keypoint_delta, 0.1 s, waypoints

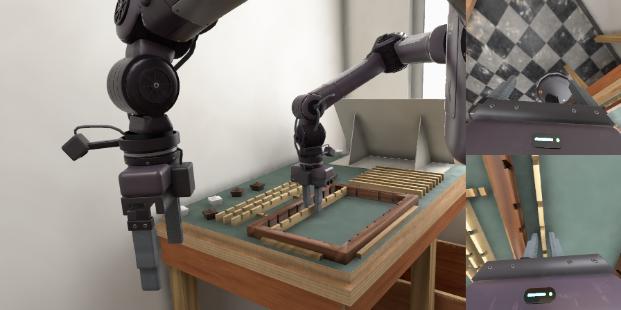R 195 415 1099, 0 100 0, 74 0 -68, 22. L -103 226 471, 0 100 0, 8 0 100, 110. Base. Camera 462, -2 22 98, 100 8 0

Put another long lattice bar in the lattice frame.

R498473503500500499500499499 L500500500 B500500500
